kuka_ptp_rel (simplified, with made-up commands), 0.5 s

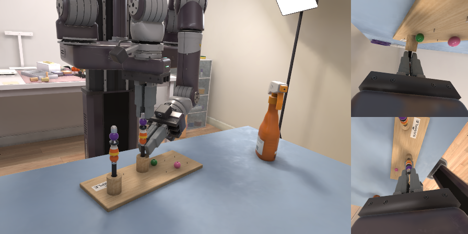R joints -5 37 9 105 1 29 -121, 453 -151 156, -1 1 -100, -81 -58 0, 11. L joints -27 52 49 74 -36 -62 3, 451 -145 67, 43 -81 -40, 88 47 -1, 9. Torso joints 788. Base. Camera 971 -428 330, -78 55 -30, 56 83 6

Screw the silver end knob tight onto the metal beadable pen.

R: PTP_REL {A1 -0.22, A2 0.60, A3 0.11, A4 -1.65, A5 -0.28, A6 1.17, A7 33.17}
R: GRIP(6.7)
L: GRIP(0.0)
